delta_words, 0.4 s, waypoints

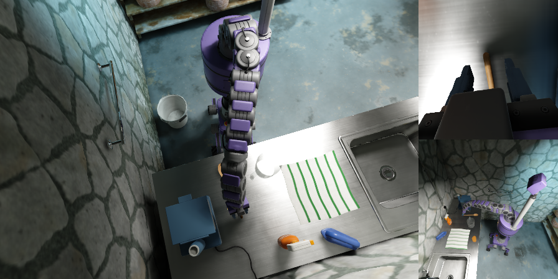R 57 1165 19, 13 93 -34, -94 1 -35, 52. Base. Camera 1212, -7 94 32, 100 8 0

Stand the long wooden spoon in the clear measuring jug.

R right 2 down 11 near 1 tipaway 0 B500500501
